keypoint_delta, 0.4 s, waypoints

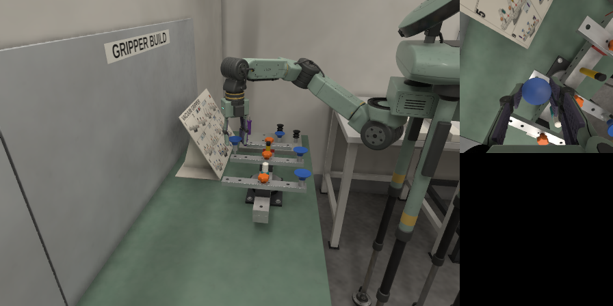R 13 433 969, 0 100 0, 94 0 34, 47. Base. Camera 644, -1 45 89, 100 1 0

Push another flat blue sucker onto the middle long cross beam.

R500506500510499503490499496 B500500500
